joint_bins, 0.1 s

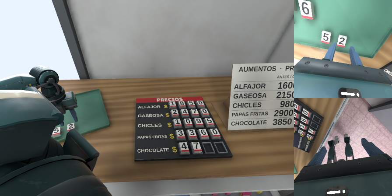R joints 112 38 -91 109 -69 96 -108, 396 -129 274, 0 0 -100, 0 -100 0, 110. L joints 100 126 -109 117 -100 82 58, 183 548 63, 1 0 -100, 90 -43 1, 42. Torso joints 421. Base. Head 40 40. Camera 94 55 508, 59 49 -64, 64 -77 0

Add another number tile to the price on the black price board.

128 128 128 128 128 128 128 255 128 128 128 128 128 128 127 97 128 128 128 128 128 128
